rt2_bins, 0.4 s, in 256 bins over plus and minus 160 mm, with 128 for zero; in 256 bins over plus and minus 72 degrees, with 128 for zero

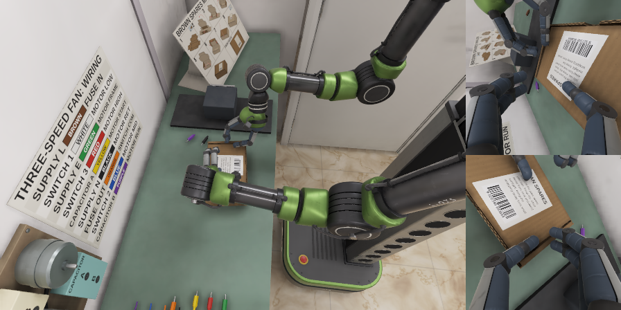R 513 -91 942, 57 32 -75, 81 -36 46, 16, tips 0 -15 144, 12 17 146, -12 18 146. L 554 10 968, 6 -86 -50, -23 47 -85, 54, tips 0 38 146, 12 -33 146, -12 -33 147. Base. Camera 425 430 1706, 9 -52 -85, -99 -12 -4

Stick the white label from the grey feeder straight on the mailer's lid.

0 128 128 128 128 128 128 153 128 126 128 128 128 128 128 128 128 118 102 128 128 128 128 123 128 126 128 128 128 128 128 128 128 128 128 128
